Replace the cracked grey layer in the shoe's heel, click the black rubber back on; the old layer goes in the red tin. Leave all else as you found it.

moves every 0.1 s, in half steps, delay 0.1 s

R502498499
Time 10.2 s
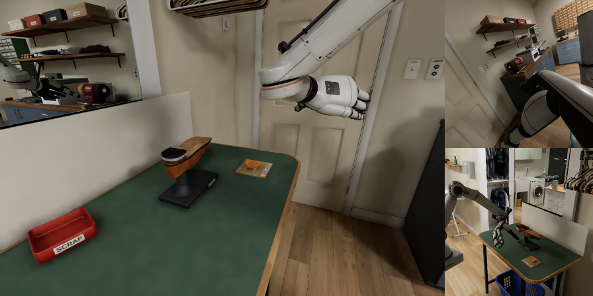C522 R582532412529551581596484475136t521485675i530648677m506649678r482650673l460647646e598447317

Ri499500500m500498500
Ri497500500m500473498r500485502l500497502
Ri494500500m501437479r501441491l502469509
Ri493500499m502425446r502417458l509424494
Rm503448440r503433425l510416454
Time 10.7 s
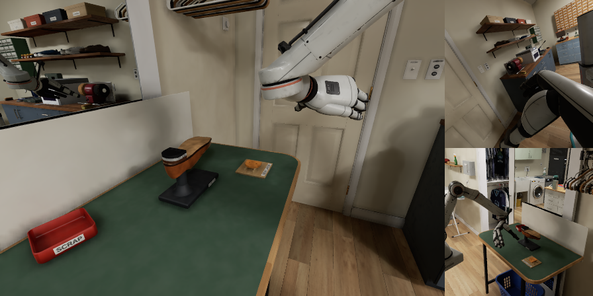C522 R582532412529551581596484475117t521484675i525648677m506597664r483604669l462623654e598447317

Rm502480460r502472437l506449436
Rr501496469l501488453
Rm500499491r501500493l500502480
Ri500501500r500500497l501502492
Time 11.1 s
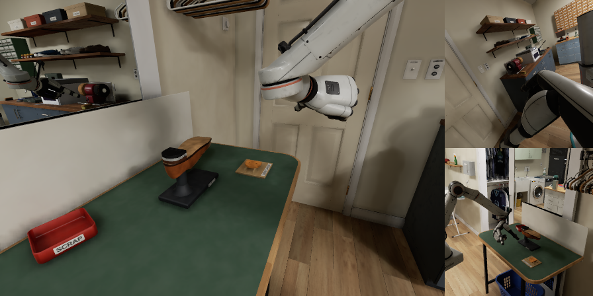C522 R582532412529551581596484475097t521484675i522643678m509562611r485557596l469554590e598447317

R494500497497496499500t500506501i500496500r500500498
R480500493496490498500t500511501i500490500
R461498488493480495500t500514501i500488500
R444498486486472492500t500513500i500489500
